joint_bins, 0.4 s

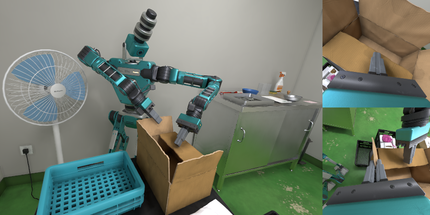R joints 108 -20 -119 67 -15 36 -96, 355 290 189, -25 66 -71, 66 65 37, 8. L joints 111 99 -123 113 -88 33 -14, 450 409 150, 68 -29 -68, -40 -92 0, 0. Torso joints 140. Camera 1011 465 481, -92 -23 -32, -27 96 9

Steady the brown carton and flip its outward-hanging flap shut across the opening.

129 129 128 129 128 127 128 130 131 134 139 131 132 142 125 109 128
